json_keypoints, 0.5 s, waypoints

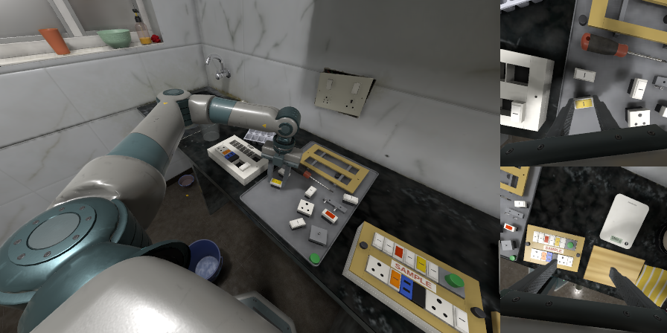R 440 -383 1090, 0 0 -100, 0 -100 0, 128. L 535 189 878, -1 0 -100, 13 -99 0, 45. Base. Camera 123 44 1386, 59 39 -71, 55 -84 0
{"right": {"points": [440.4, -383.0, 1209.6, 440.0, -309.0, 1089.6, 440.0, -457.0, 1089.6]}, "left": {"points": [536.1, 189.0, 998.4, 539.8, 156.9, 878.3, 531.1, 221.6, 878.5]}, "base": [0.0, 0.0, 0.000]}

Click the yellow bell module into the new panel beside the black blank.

{"left": {"points": [548.8, 220.1, 1069.8, 558.1, 194.4, 949.7, 538.6, 246.3, 949.9]}, "base": [-0.1, 0.0, 0.000]}
